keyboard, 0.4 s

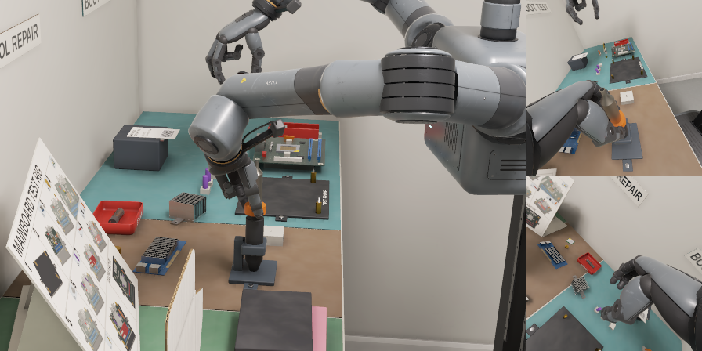R -41 415 1740, 1 100 0, -99 1 -14, 48, tips 17 15 124, 26 79 124, 6 79 124, -13 40 66. L 0 563 1409, 36 93 8, 24 0 -97, 29, tips 17 -24 123, 26 -70 124, 6 -69 125, -13 -40 61. Base. Camera 696, 1 34 94, 100 -3 0

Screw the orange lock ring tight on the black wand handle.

R> x1 L> d2 w2 e40 x15 ring 0 0 -2
